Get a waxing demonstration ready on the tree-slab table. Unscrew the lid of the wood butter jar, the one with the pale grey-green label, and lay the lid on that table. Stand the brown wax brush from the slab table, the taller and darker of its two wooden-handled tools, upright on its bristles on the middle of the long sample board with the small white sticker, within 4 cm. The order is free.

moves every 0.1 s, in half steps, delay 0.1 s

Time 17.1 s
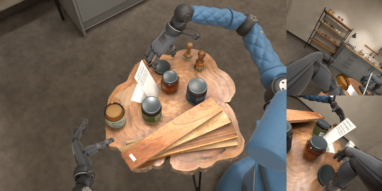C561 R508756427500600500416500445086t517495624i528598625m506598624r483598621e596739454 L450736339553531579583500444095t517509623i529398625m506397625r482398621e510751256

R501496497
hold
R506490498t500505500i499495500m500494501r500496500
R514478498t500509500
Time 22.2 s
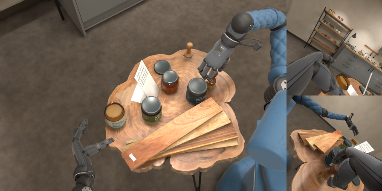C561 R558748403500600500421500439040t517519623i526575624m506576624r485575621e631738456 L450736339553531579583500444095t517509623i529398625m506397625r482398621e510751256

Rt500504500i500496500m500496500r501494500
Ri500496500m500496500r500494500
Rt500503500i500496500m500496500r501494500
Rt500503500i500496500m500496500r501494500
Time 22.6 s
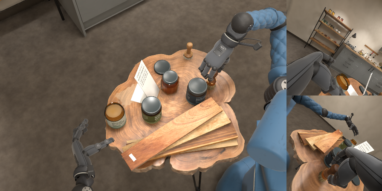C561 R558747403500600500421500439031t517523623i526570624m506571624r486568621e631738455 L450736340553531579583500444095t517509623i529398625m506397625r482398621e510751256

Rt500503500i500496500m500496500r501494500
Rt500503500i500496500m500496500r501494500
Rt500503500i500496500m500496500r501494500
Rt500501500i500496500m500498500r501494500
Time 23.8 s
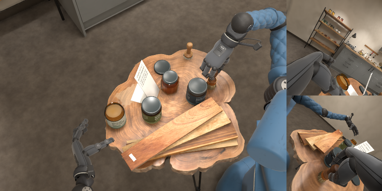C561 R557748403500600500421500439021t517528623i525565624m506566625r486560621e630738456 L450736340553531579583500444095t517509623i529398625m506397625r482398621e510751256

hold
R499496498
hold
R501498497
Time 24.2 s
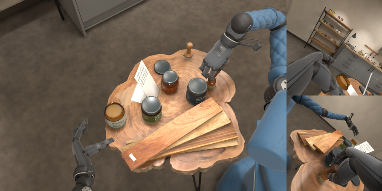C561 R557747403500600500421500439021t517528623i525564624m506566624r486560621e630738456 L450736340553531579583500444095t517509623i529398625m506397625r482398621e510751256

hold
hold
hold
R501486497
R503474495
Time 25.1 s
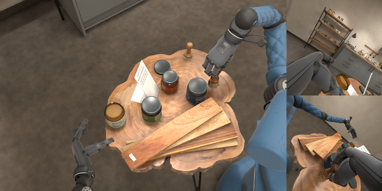C561 R560735397500600500421500439021t517528623i525564624m506566624r486560621e620734456 L450736340553531579583500444095t517509623i529398625m506397625r482398621e510751256

R505444429t501510498i500494499
R480464423t501512497i499493498m500495498
R457482417t501514497i499492498
R443494413e401458466
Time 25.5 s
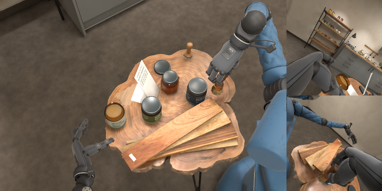C561 R556727381500600500421500439020t517528623i525564624m506566624r486560621e600724453 L450736340553531579583500444095t517509623i529398625m506397625r482398621e510751256

R437498413m500494498e406462461
R436496417501500502500e407466452
R430492426e410474447
R420488433e420478446
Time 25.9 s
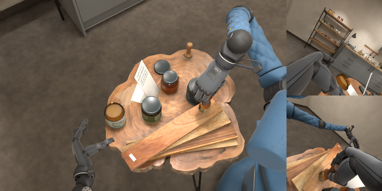C561 R541726363501600501421501439020t516528623i525564624m506566624r486560621e579715442 L450736339553531579583500444095t517509623i529398625m506397625r482398621e510751256

R414484441e427482443
R412482448e436486445
R419490456
R432500463
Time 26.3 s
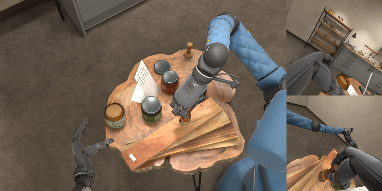C561 R524724352501600501421501439020t516528623i525564624m506566624r486560621e568712433 L450736339553531579583500444095t517509623i529398625m506397625r482398621e510751256

R457520478
R481536491
R495536497
R500526500
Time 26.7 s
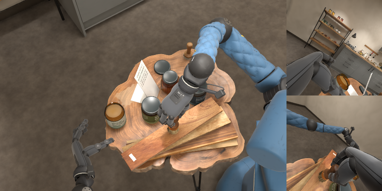C561 R516731347500600501421501438020t516528623i525564624m506566624r486560621e561714428 L450736339553531579583500444095t517509623i529398625m506397625r482398621e510751256

R502516499
R503508501
hold
R502500499
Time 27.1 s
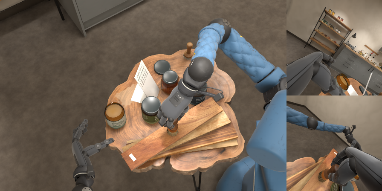C561 R515733347500600500421500439020t516529623i525564624m506566624r486560621e561716429 L450736339553531579583500444095t517509623i529398625m506397625r482398621e510751256

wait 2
Rt501510497i500494498m500495498
Rt500503499i500498499m500498499
Rt500499500i500501500m500501500r500501500
Rt500499500i500502500m500502500r500502500
Rt500498500i500502500m500502500r500503500
Rt500498500i500503500m500503500r500503500
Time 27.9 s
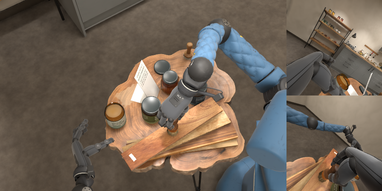C561 R515733347500600500421500438024t516526623i525566624m506568624r486562621e561716429 L450736339553531579583500444095t517509623i529398625m506397625r482398621e510751256

Rt500494500i501506500m500505500r499507500
Rt501490500i501511500m500510500r499515500
Rm500508500
Rr499510500
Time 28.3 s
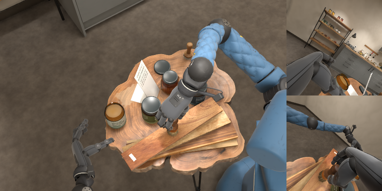C561 R515733347500600500421500439041t517518623i526576624m506576624r485574622e561716429 L450736339553531579583500444095t517509623i529398625m506397625r482398621e510751256

R502498499
hold
R502496499
R502488499
R504478499
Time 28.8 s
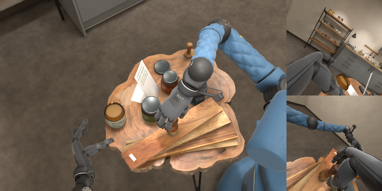C561 R515733347500600500421500439045t517516623i526578624m506578624r485578621e561716429 L450736339553531579583500444095t517509623i529398625m506397625r482398621e510751256

R504464499
R505448503
R513436508e510472493
R523428514e515466493
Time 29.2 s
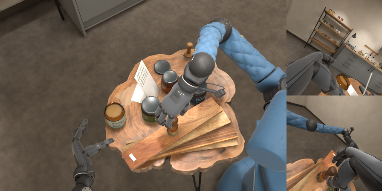C561 R516724348500600500421500438045t517516623i526578624m506578624r485578621e562710427 L450736339553531579583500444095t517509623i529398625m506397625r482398621e510751256

R529424520e518468496
R531428524
R527442519
R518464511
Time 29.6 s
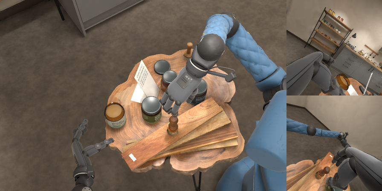C561 R522709353500600500421500439045t517516623i526578624m506578624r485578621e566704426 L450736339553531579583500444095t517509623i529398625m506397625r482398621e510751256

R508482504
hold
hold
hold
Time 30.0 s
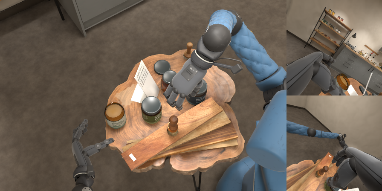C561 R523706354500600500421500439045t517516623i526578624m506578624r485578621e567703426 L450736339553531579583500444095t517509623i529398625m506397625r482398621e510751256

hold
hold
R503500501
hold
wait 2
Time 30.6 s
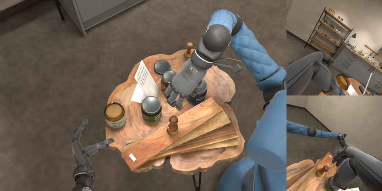C561 R523706354500600500421500439045t517516623i526578624m506578624r485578621e567703426 L450736339553531579583500444095t517509623i529398625m506397625r482398621e510751256

hold
hold
hold
hold
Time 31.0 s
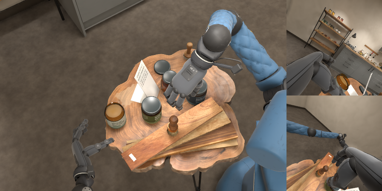C561 R523706354500600500421500439045t517516623i526578624m506578624r485578621e567703426 L450736339553531579583500444095t517509623i529398625m506397625r482398621e510751256

hold
hold
hold
hold
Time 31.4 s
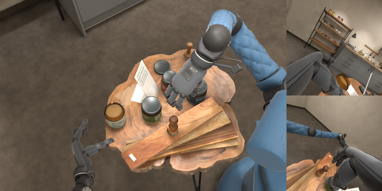C561 R523706354500600500421500439045t517516623i526578624m506578624r485578621e567703426 L450736339553531579583500444095t517509623i529398625m506397625r482398621e510751256

done
